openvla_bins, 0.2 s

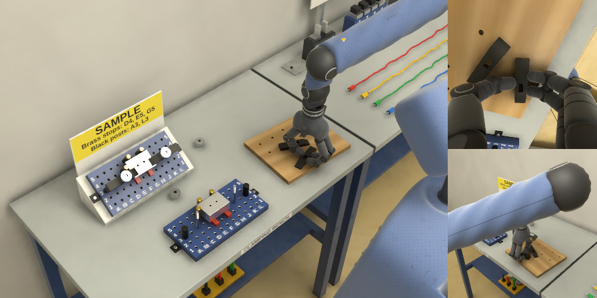R 252 27 1804, 1 73 68, 82 39 -43, 18, tips 0 -23 158, 15 18 160, -15 18 160. Base. Camera 2155, 1 -72 -70

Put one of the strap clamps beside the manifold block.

127 122 121 129 127 129 6 128 128 128 128 128 128 128 128 128 128 128 128
